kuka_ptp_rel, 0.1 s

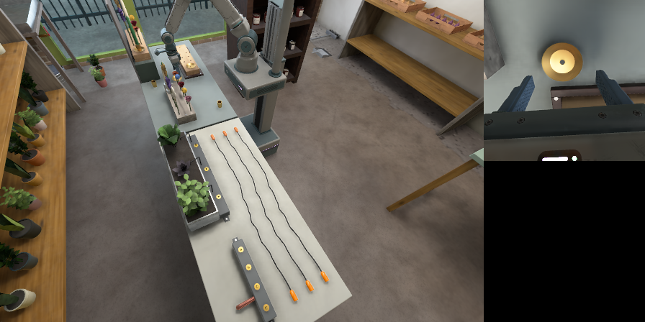R joints 37 35 16 112 -16 37 -10, 489 -194 56, -1 0 -100, -1 -100 0, 88. Torso joints 550. Base. Camera 712 1116 873, -28 -48 -83, -88 47 4

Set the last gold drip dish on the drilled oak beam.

PTP_REL {A1 -0.12, A2 0.29, A3 -0.06, A4 -0.30, A5 -0.05, A6 0.03, A7 0.07}
